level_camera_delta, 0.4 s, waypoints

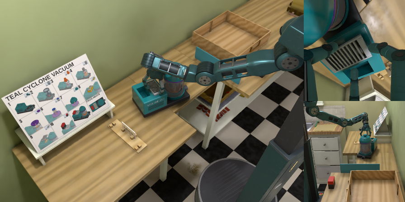R 22 1083 1049, 0 100 0, -51 0 -86, 69, tips 0 -45 152, 35 20 152, -37 21 152. Base. Camera 2096, 0 75 66, 100 0 0

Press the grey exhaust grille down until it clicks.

R496498509500501500473t500515500i490494500m512493500 B500500500
